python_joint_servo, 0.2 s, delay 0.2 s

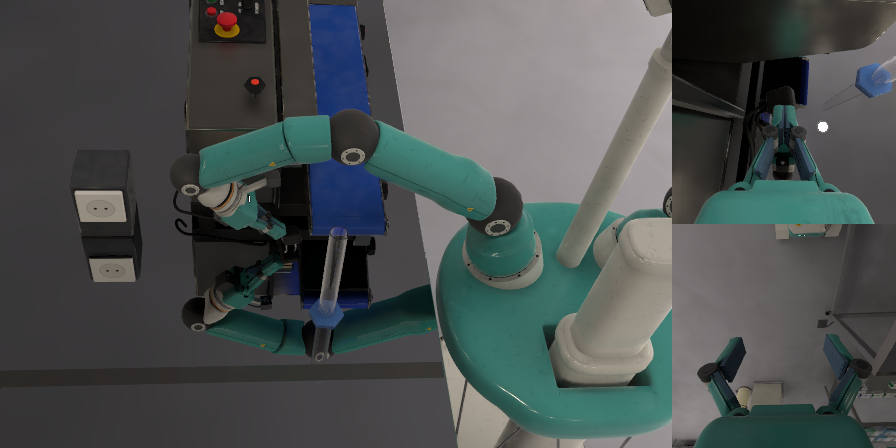R joints -16 33 45 -20 107 11, 524 -197 300, 0 0 -100, 0 100 0, 96. L joints 89 32 66 3 104 3, 81 596 54, 5 -67 -74, -100 -5 -2, 0. Torso joints 530. Camera -933 682 1380, 61 -12 -78, -7 -99 9
right.servo_j([-0.273, 0.568, 0.792, -0.350, 1.861, 0.185])
right.gripper.move(0.096)
left.servo_j([1.552, 0.560, 1.151, 0.059, 1.813, 0.059])
left.gripper.move(0.000)
torso.move(0.530)

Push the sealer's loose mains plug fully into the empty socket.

left.servo_j([1.587, 0.584, 0.993, 0.047, 1.949, 0.030])
left.gripper.move(0.049)
